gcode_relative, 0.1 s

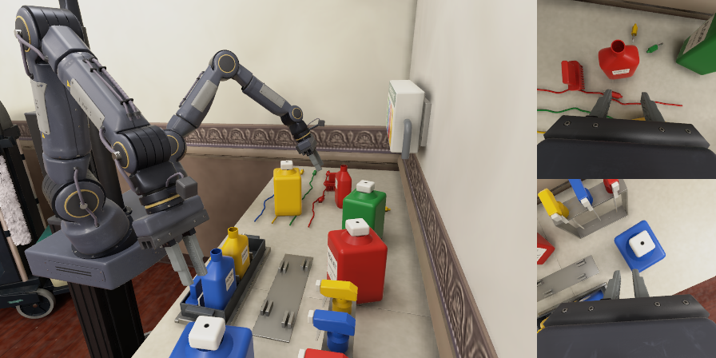R 438 -340 252, 35 -13 -93, -35 -94 0, 20. L 531 498 173, 48 1 -88, 3 -100 0, 52. Base. Camera 707 -747 593, -28 89 -35, 96 28 -4

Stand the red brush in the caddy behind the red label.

T2 G91 G1 X7.7 Y25.0 Z-7.8 A0.1 B-0.2 C2.3 S52.2
